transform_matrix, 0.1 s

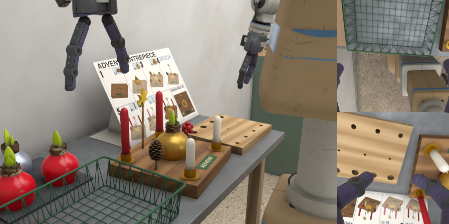R 268 -382 219, 21 1 -98, -1 100 1, 50, tips 0 -34 146, 0 33 147. L 371 170 337, 0 0 -100, 0 -100 0, 126, tips 0 75 146, 0 -74 147. Base. Camera -11 650 464, 44 -84 -31, -89 -46 0
right matrix: -0.978 -0.006 0.209 0.268 -0.003 1.000 0.013 -0.382 -0.209 0.012 -0.978 0.219; gripper: 0.050; thumb: 0.000 -0.034 0.146; index: 0.000 0.033 0.147
left matrix: 1.000 0.000 -0.002 0.371 0.000 -1.000 0.001 0.170 -0.002 -0.001 -1.000 0.337; gripper: 0.126; thumb: 0.000 0.075 0.146; index: 0.000 -0.074 0.147
base: 0.000 0.000 0.000

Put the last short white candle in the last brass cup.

right matrix: -0.979 -0.004 0.206 0.266 -0.003 1.000 0.005 -0.389 -0.206 0.004 -0.979 0.223
left matrix: 1.000 0.000 -0.001 0.372 0.000 -1.000 0.000 0.171 -0.001 0.000 -1.000 0.337
